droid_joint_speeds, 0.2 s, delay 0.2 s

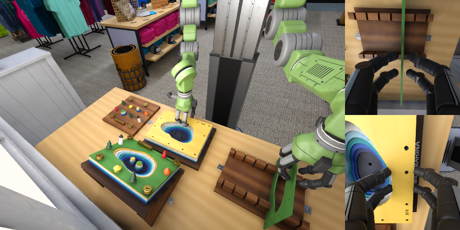R joints -25 -6 29 83 130 134 -28, 437 -35 64, 1 0 -100, -100 -6 -1, 35, tips 18 -26 146, 18 26 145, -18 26 145, -18 -26 146. L joints 20 18 53 37 128 138 18, 575 377 197, 0 0 -100, -1 100 0, 14, tips 18 15 146, 18 -15 146, -18 -15 146, -18 15 147. Torso joints 826. Base. Camera 873 235 622, -55 -44 -71, -54 83 -10

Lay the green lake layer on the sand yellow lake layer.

[0.00, 0.02, -0.05, -0.01, 0.05, -0.08, 0.05, 0.84, 0.000, 0.000, 0.000, 0.000, 0.000, 0.000, 0.000, 0.000, 0.000, 0.000, 0.000, 0.000, 0.00, 0.00, 0.00, 0.00, 0.00, 0.00, 0.00, 0.95, 0.000, -0.021, 0.000, 0.000, 0.023, -0.002, 0.000, 0.025, 0.000, 0.000, -0.021, 0.000, 0.000, 0.000, 0.000, 0.00]
